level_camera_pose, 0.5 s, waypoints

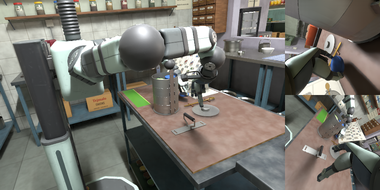R 186 292 635, 1 100 1, 0 -1 100, 81, tips 13 -10 103, 20 89 104, 5 90 105, -8 34 55. L 218 428 1034, 26 96 10, -39 1 92, 34, tips 12 -7 105, 13 -70 106, 5 -38 53, -8 -34 48. Base. Camera 1268, -3 37 93, 100 9 0
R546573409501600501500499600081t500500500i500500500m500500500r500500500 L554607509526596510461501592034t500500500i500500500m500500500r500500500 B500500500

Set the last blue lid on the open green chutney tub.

Rt500499500 L552575505525596511459501591019t502481498i501518498r500499499
